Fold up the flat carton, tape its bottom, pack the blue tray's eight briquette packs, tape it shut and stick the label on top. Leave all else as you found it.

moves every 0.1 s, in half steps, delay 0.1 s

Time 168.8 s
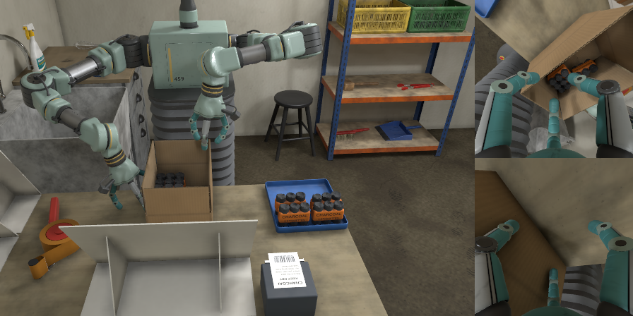C532 R422698510531595502447516584120t500432647i558534647m440534647e348621547 L479650519488599497497497400053t500534646i530483647m470483646e548584551

L662510477507414492500
L662510477507414492500e575506555
Rm498499499 L660508476507414492500
L660508476509414492500
L662508477509414492500
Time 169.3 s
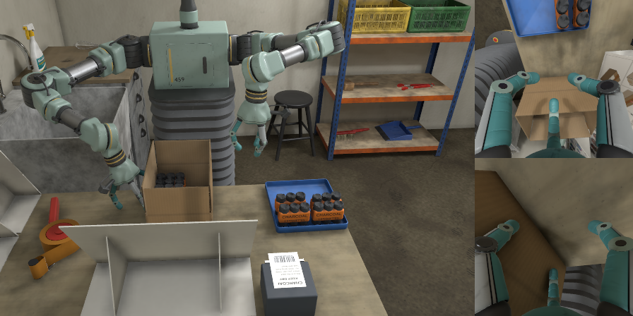C532 R422699510531595502447516584120t500432647i558534647m440534647e348621547 L512653514494600497555501416053t500534646i530483647m470483646e566586563

L658508478509416492500
Rm499499500 L635508483506428494500
L605506486504444495500
Rt500500499 L563502492501466496500
L532500497
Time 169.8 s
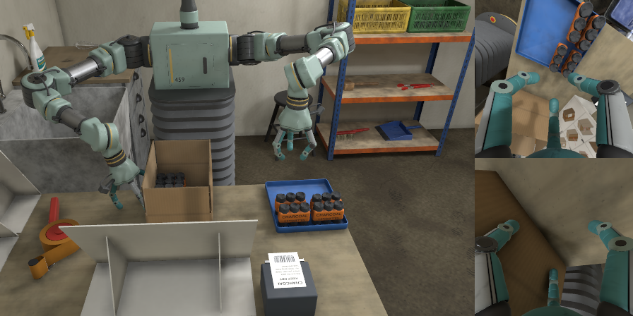C532 R422698510531595502447516584120t500432647i558534647m440534646e348621547 L541655510498600500589501454053t500534646i530483647m470483646e576588571

Rm499499500
hold
hold
Rm500499500 L496518499501498498500
L491544495
L487584490501496498500
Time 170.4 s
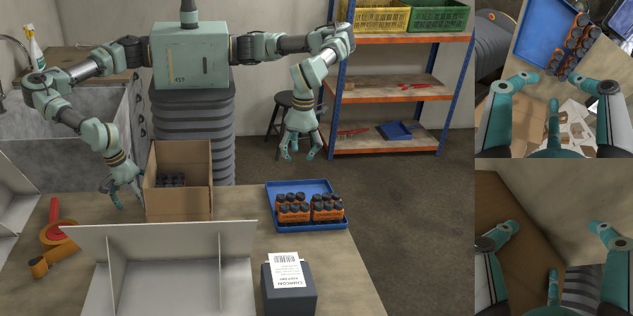C532 R422698510531595502447516584120t500432646i558534647m440534646e348621547 L543655509499600500591501459053t500534646i530483647m470483646e577589572

L484614485500494500500
Rm500499501 L482630484500492500500
L485628487498492499500
L488608492
L494586498
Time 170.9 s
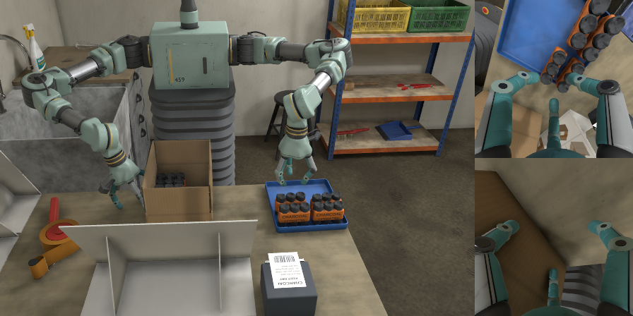C532 R422698510531595502447515584120t500432646i558534647m441534647e348621547 L540677506500600501593500462053t500534646i530483647m470483646e574601566

L497562501
L499546504
L499532504
Rm499499499 L499520502
L499510502
